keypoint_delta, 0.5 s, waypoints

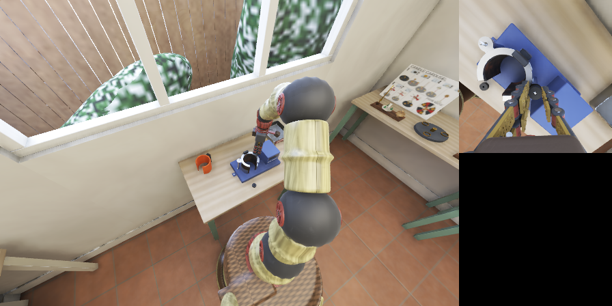R 170 774 599, 0 100 2, 25 -1 97, 23. Camera 923, 0 80 60, 100 0 0

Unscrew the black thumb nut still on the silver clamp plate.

R501499499543501518459501480
